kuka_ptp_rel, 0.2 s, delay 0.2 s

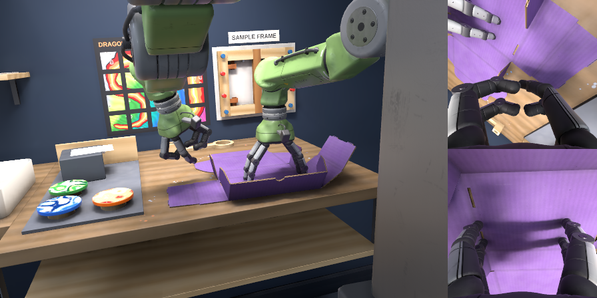R joints -17 29 19 32 29 -96 -44, 584 -40 15, 1 0 -100, -1 100 0, 126, tips 18 -74 146, 18 74 147, -18 74 146, -18 -74 147. L joints 6 3 50 36 47 -93 -38, 609 169 76, 24 -30 -92, -48 79 -38, 0, tips 0 0 147, 18 -11 108, -18 -11 108, -18 11 108. Torso joints 817. Base. Camera -223 229 320, 95 -16 -26, -18 -98 -6

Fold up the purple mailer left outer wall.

R: GRIP(116.7)
L: PTP_REL {A1 1.98, A2 1.08, A3 2.08, A4 -4.95, A5 -1.02, A6 -3.75, A7 17.40}
